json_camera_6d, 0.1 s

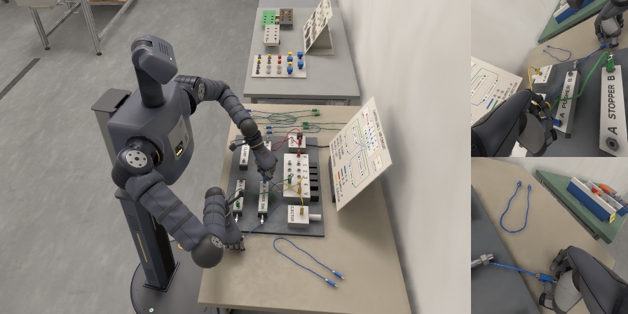R 11 327 1522, 15 60 78, 39 69 -61, 12, tips 18 27 106, 17 67 108, 6 43 74, -10 40 66, -22 40 59. L 124 84 1670, 9 72 69, -62 -50 60, 0, tips 18 -38 106, 20 -56 108, 7 -45 63, -10 -43 56, -22 -41 51. Base. Camera 1250, -4 -75 -66
{"right": {"position": [0.011, 0.327, 1.522], "rotation": [0.910, -0.395, 0.128, 0.387, 0.693, -0.608], "gripper": 0.012, "thumb": [0.018, 0.027, 0.106], "index": [0.017, 0.067, 0.108], "middle": [0.006, 0.043, 0.074], "ring": [-0.010, 0.040, 0.066], "little": [-0.022, 0.040, 0.059]}, "left": {"position": [0.124, 0.084, 1.670], "rotation": [-0.779, 0.482, -0.400, -0.620, -0.505, 0.600], "gripper": 0.000, "thumb": [0.018, -0.038, 0.106], "index": [0.020, -0.056, 0.108], "middle": [0.007, -0.045, 0.063], "ring": [-0.010, -0.043, 0.056], "little": [-0.022, -0.041, 0.051]}, "base": [0.000, 0.000, 0.000]}

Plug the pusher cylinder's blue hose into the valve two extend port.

{"right": {"position": [0.010, 0.328, 1.524], "rotation": [0.908, -0.396, 0.137, 0.386, 0.666, -0.638], "gripper": 0.012, "thumb": [0.018, 0.027, 0.106], "index": [0.017, 0.066, 0.108], "middle": [0.006, 0.043, 0.074], "ring": [-0.010, 0.040, 0.066], "little": [-0.022, 0.040, 0.059]}, "left": {"position": [0.124, 0.085, 1.672], "rotation": [-0.779, 0.481, -0.401, -0.621, -0.507, 0.598], "gripper": 0.000, "thumb": [0.019, -0.044, 0.103], "index": [0.021, -0.048, 0.104], "middle": [0.007, -0.045, 0.063], "ring": [-0.010, -0.043, 0.056], "little": [-0.022, -0.041, 0.051]}, "base": [0.000, 0.000, 0.000]}
